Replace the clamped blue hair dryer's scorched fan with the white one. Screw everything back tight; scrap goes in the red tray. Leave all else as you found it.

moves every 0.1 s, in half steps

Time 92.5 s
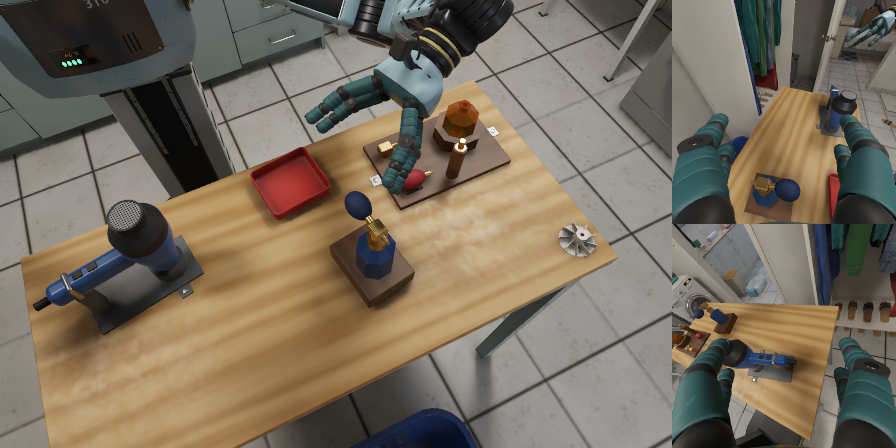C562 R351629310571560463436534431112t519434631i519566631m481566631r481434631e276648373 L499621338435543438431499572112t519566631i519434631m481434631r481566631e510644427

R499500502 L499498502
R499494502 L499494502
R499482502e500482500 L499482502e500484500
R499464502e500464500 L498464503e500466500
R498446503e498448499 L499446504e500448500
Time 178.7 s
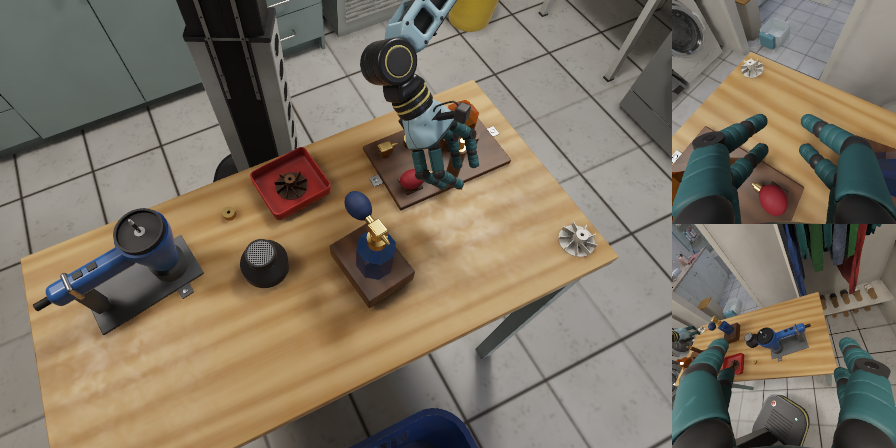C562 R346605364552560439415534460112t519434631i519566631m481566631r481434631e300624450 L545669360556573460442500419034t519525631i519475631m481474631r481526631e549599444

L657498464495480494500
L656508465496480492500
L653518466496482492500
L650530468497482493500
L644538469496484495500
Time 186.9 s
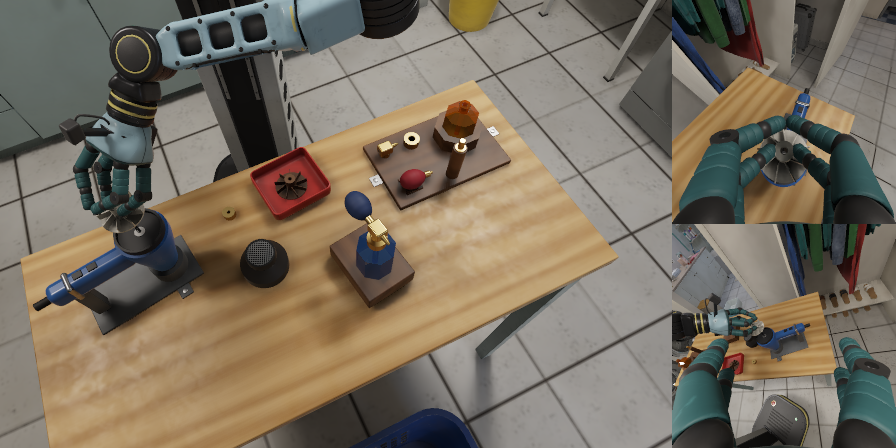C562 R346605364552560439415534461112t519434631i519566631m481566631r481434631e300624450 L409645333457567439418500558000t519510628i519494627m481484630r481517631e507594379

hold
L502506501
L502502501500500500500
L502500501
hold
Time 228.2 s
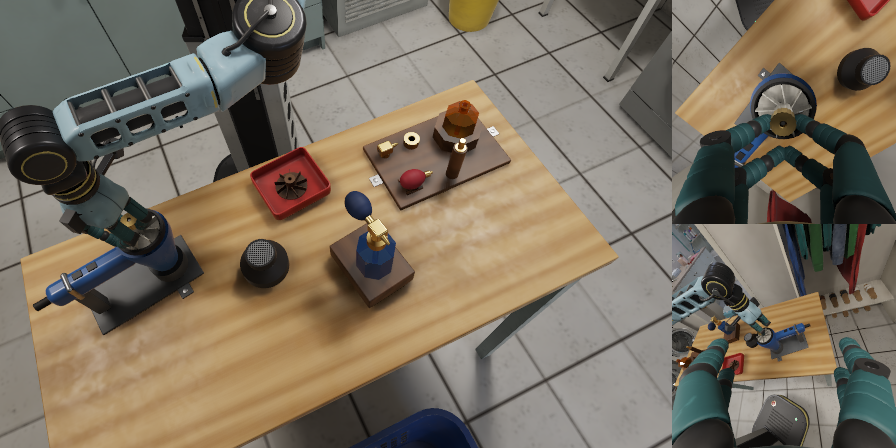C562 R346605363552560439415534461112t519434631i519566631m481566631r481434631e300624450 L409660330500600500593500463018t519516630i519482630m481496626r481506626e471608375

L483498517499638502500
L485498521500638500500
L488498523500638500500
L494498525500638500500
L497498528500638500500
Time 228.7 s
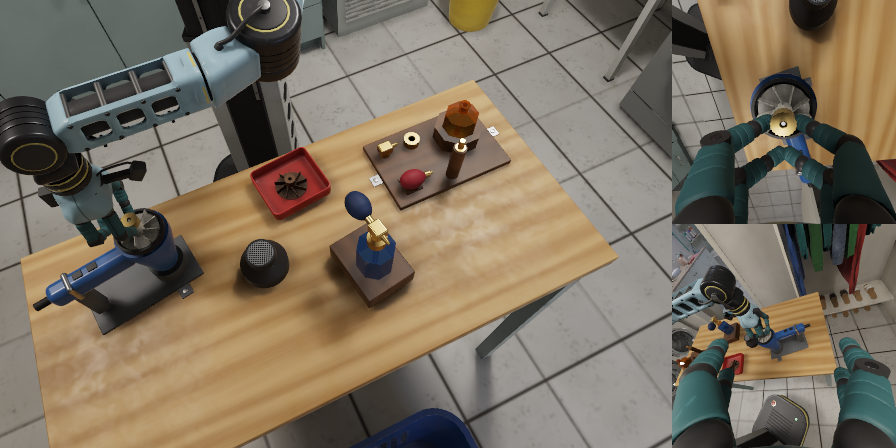C562 R346605363552560439415534461112t519434631i519566631m481566631r481434631e300624450 L406660333500600500520500402018t519516630i519482630m481496626r481506626e471607375

L503498527500638500500
L507498527500638500500
L511498525500638500500
L517498525500638500500
L520498520500638500500
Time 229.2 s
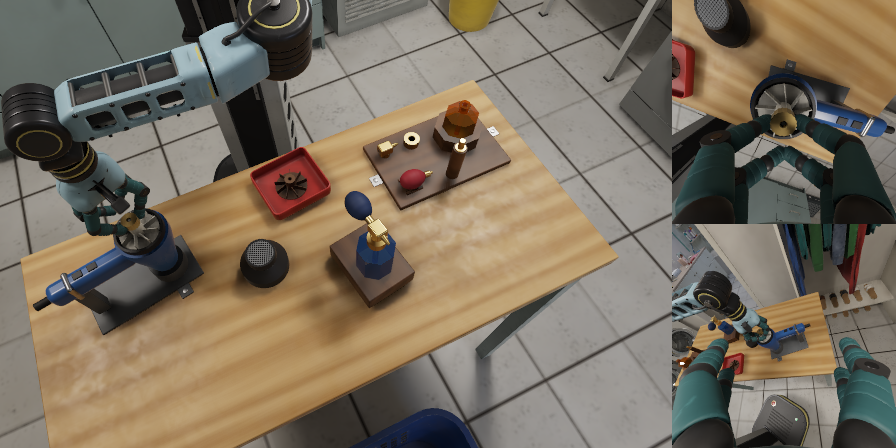C562 R346605364552560439415534460112t519434631i519566631m481566631r481434631e300624450 L407660338500600500428500430017t519516630i519483630m481496626r481506626e475606374

L523498516500638500500
L526498512500638500500
L527498507500638500500
L525498503500626500500
L519498501500586500500
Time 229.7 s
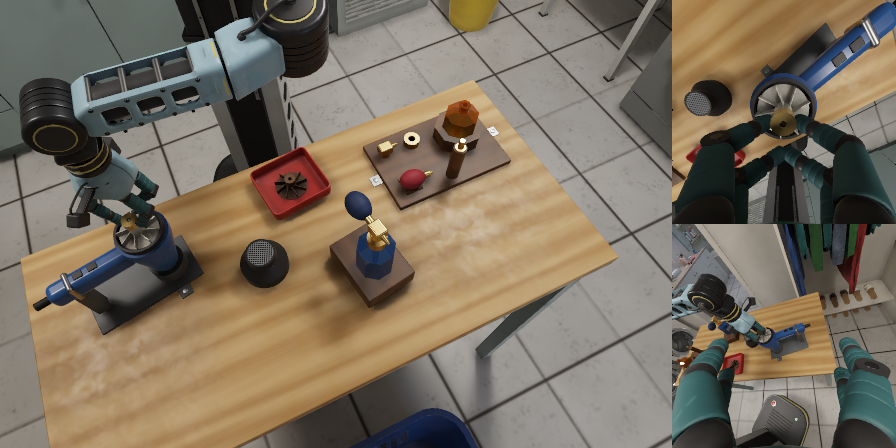C562 R346605364552560439415534460112t519434631i519566631m481566631r481434631e300624450 L411660340500600500402500519017t519516630i519482630m481496626r481506626e480604374

hold
hold
hold
hold
L506498502500512500500
L509498501500524500500t499471484i500542470m500529477r500471478
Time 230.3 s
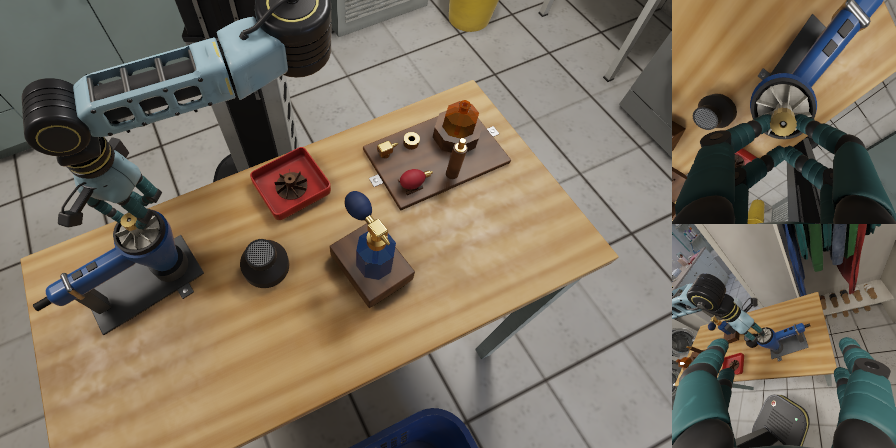C562 R346605364552560439415534460112t519434631i519566631m481566631r481434631e300624450 L412660339500600500405500531017t519516630i519482630m481496626r481506626e481604374

L510498500500534500500
L510498500500538500500
L510498500500538500500
L510498500500538500500
L510498500500538500500
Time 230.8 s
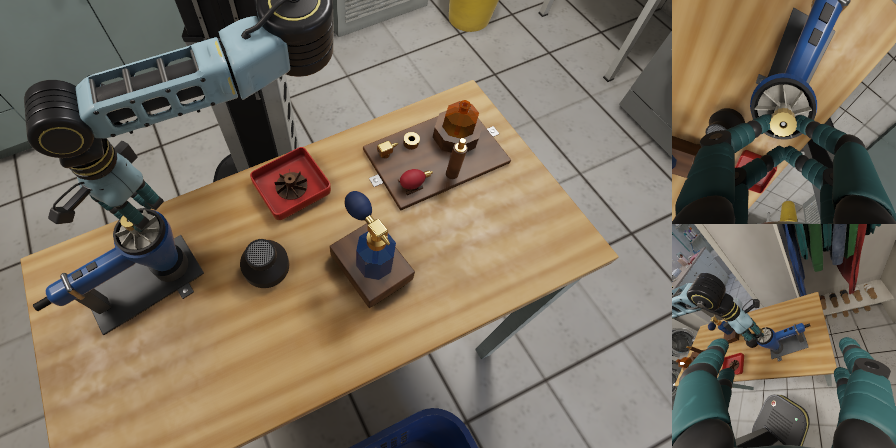C562 R346605364552560439415534460112t519434631i519566631m481566631r481434631e300624450 L413660339500600500416500554017t518516630i519483630m481496626r481505626e482604374

L510498500500538500500
L510498500500538500500
L510498500500538500500
L510498500500540500500
L508498499500540500500
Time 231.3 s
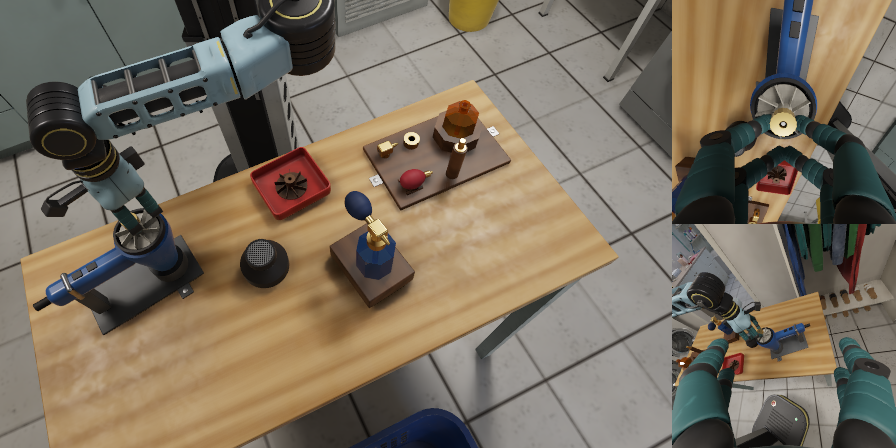C562 R346605363552560439415534461112t519434631i519566631m481566631r481434631e300624450 L414660338500600500434500575017t518516630i519483630m481496626r481505626e482603374

L510498497500540500500
L508498499499538502500
L508498499500538503500
L508498499502538501500i500543469r500470477
L507498497500538500500
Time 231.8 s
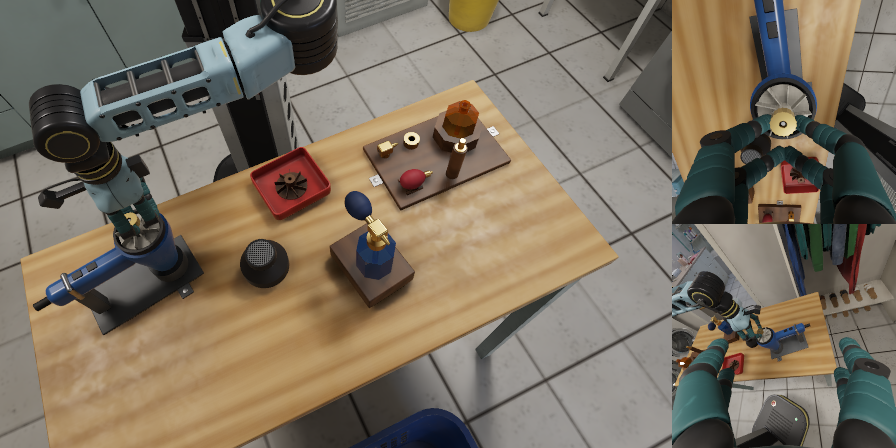C562 R346605363552560439415534460112t519434631i519566631m481566631r481434631e300624450 L415660337500600500457500590017t518516630i519482630m481496626r481505626e483603374

L507498497500540500500
L507498497500540500500
L508498496500540500500
L507498497500540500500
L505498496500538500500
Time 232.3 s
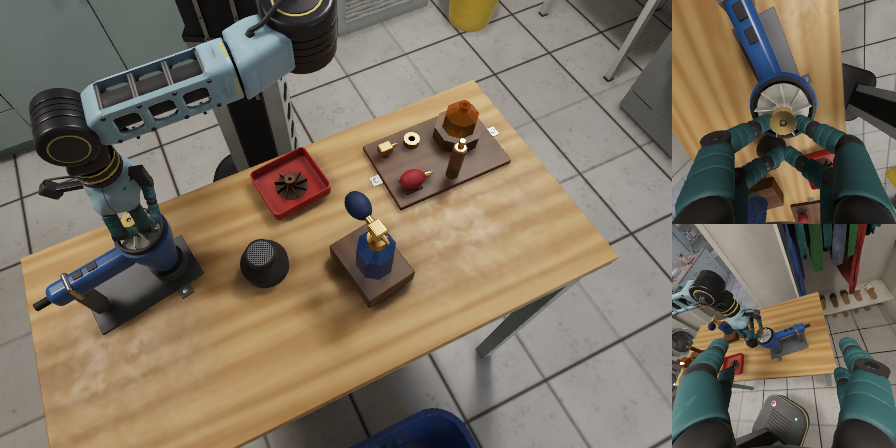C562 R346605364552560439415534460112t519434631i519566631m481566631r481434631e300624450 L416660336501600500484500599016t518515629i519483630m481496626r481505626e483602374

L501498498499532502500t501474486i499540472m500527479r500473480
L494498498499524502500t501475487i499540472m500528479r500472480
L493498500499516502500t501474486i499541470m500530477r500470478
L493498500500514500500
L493498500500514500500
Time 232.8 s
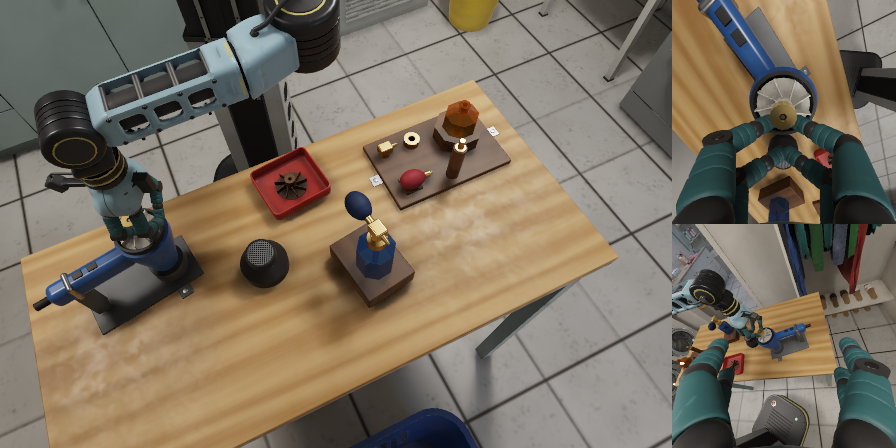C562 R347605364552560439415534460112t519434631i519566631m481566631r481434631e300624450 L417660335500600500501500600013t519514629i519485630m481496626r481505626e483602374

L492498501500516500500
L491498499499522502500
L491498499499528502500
L490498500499528502500
L490498500500522500500
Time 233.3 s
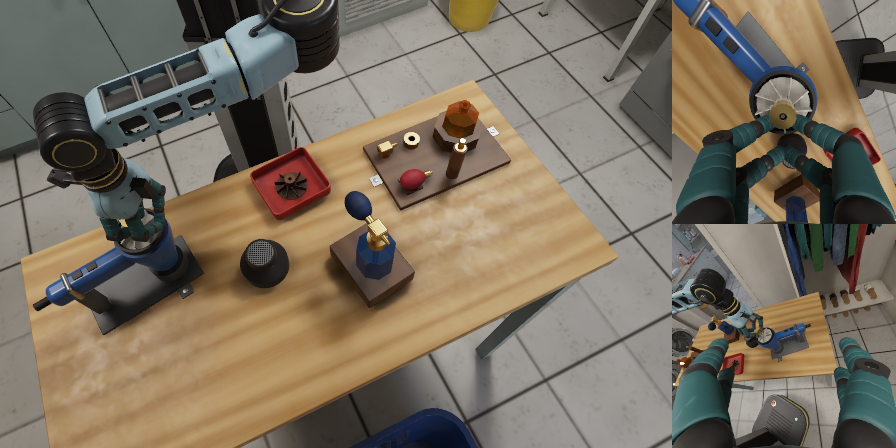C562 R347605364552560439415534460112t519434631i519566631m481566631r481434631e300624450 L417660334500600500516500599012t519514629i519485630m481496626r481505626e482602374

L489498502502518501500
L489498502502516501500
L488498503500516503500
L481496509499516502500i500534474m500530476r500470476
L476494510499522502500t501480488i500526480m500532474r500467475
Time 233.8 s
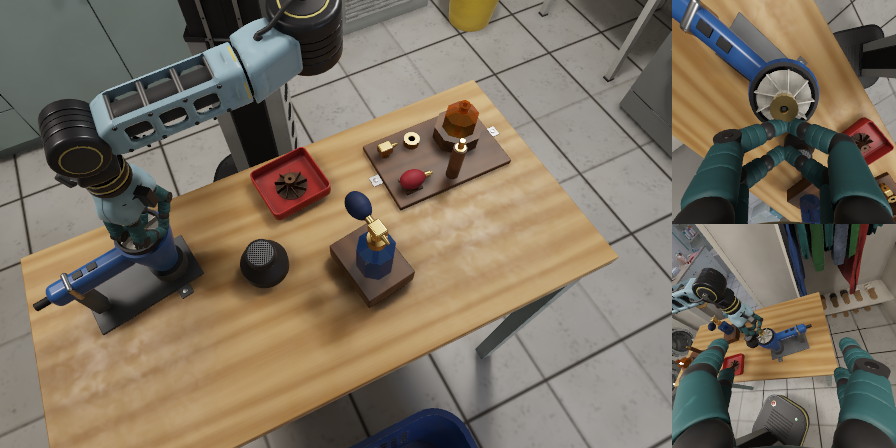C562 R348605363552560439415534460112t519434631i519566631m481566631r481434631e300625450 L419661332500600500527500596000t518505626i519499624m481496626r481505626e482602374

L475494507500530500500
L475494507500536503500t500505505i500491507m500494505r500505505
L475494507500540503500t500499501i500502502m500506499r500494499
L475496507499540502500t500487493i500518490m500524486r500477486
L473498507500542500500t500480487i500527479m500533475r500467475
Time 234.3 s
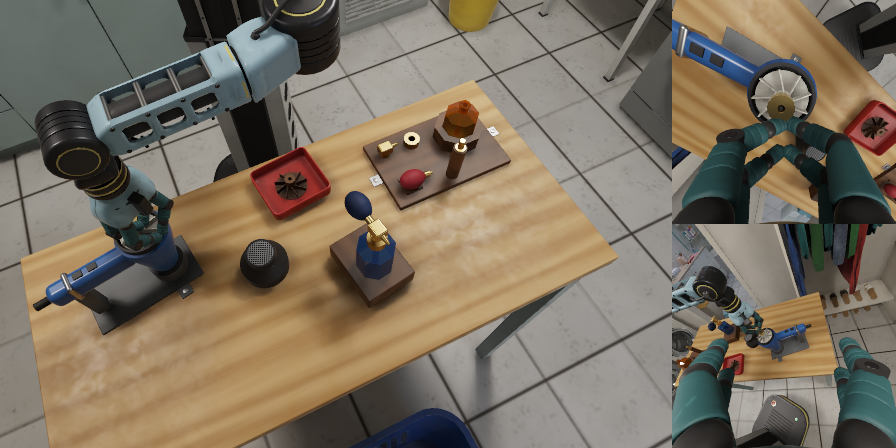C562 R347605363552560439415534461112t519434631i519566631m481566631r481434631e300625450 L419661331500600500548500588000t518506628i519498627m481495629r481506629e482602374

L473498507500542500500t501484491i500522485m500527482r500473482
L473496510500542500500t501487494i500517490m500521487r500478487
L473496513500540500500t501489495i500513493m500518490r500482490
L473496513500540500500t500490496i500511495m500516492r500484492
L472496514500540500500t500502501i500491504m500495502r500504502
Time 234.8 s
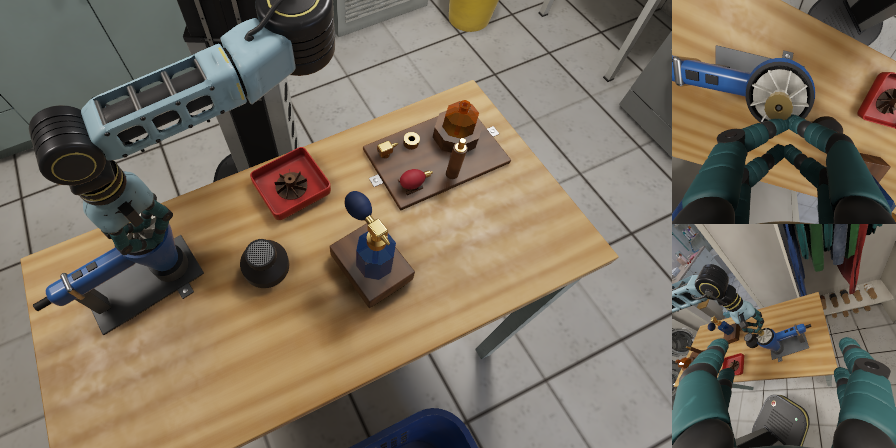C562 R347605363552560439415534461112t519434631i519566631m481566631r481434631e300625450 L418661329500600500570500571000t519508630i519499627m481495629r481506629e480601373

L471498516500538500500t500502501i500491504m500495502e484480501
L473498517i500490505e483478500
Li500488505r500502501
Li500487506
Li500485506
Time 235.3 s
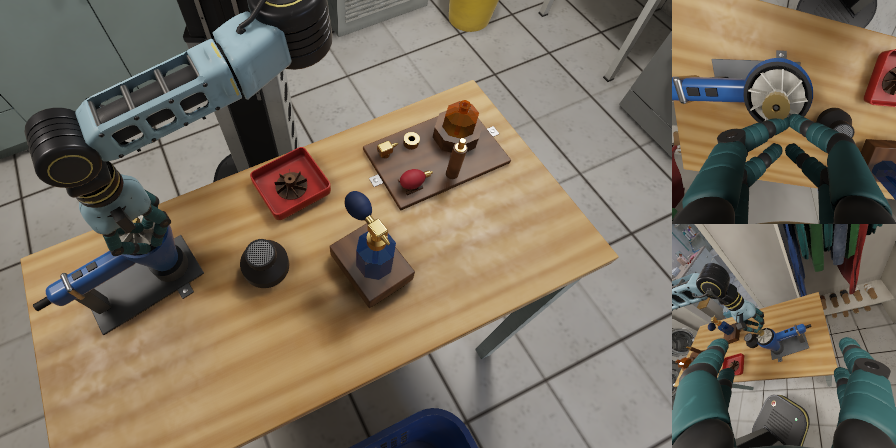C562 R347605363552560439415534461112t519434631i519566631m481566631r481434631e301625451 L417660329501600500580500559000t519511631i519498628m481491631r481509631e479598373

L494496508498500499500i500483506
Li500482506
Li500481506
L490500507500500500500i500483505
L488500506i500483505
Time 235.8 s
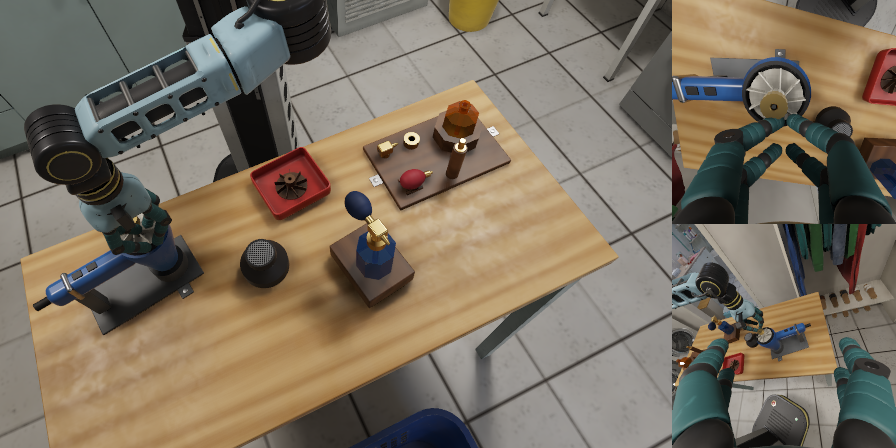C562 R346605364552560439415534461112t519434631i519566631m481566631r481434631e300625451 L418660329501600499580500559004t519510631i519491631m481491631r481510631e479598373

hold
Lt500502500i500490501m500497500r500503500
L502498504t500515500i500489497m500485500r500515500
L508500503t500518499i500495496m500484500r500516500e498484499
L510500500500498500500t500513500i500499497e502480501
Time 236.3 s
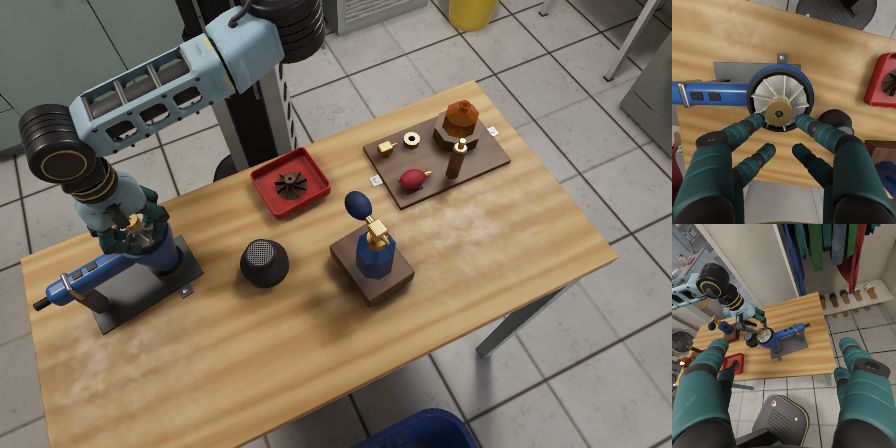C562 R346605364552560439415534461112t519434631i519566631m481566631r481434631e300624451 L416660329501600499581499559035t519523631i519471633m481480631r481520631e478597373

Lt500504500i500502499e496482499
Lt500499500
hold
L504486505499490502500t500499500i500501500
L505470506499478502500
